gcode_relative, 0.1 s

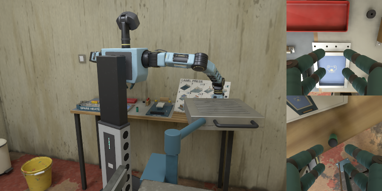R 406 -551 941, 0 0 -100, -18 -98 0, 33, tips 19 -25 131, 19 25 131, -19 25 131, -19 -24 131. L 399 278 1031, 0 0 -100, 34 -94 0, 29, tips 19 22 131, 19 -23 131, -19 -23 131, -19 22 131. Base. Camera -1045 -942 1426, 78 57 -25, 58 -81 -2

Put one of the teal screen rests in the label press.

T1 G91 G1 X-1.4 Y2.1 Z-7.8 A0.0 B0.0 C0.0 S33.6
T2 G91 G1 X0.0 Y0.0 Z0.0 A0.0 B0.0 C0.0 S29.1
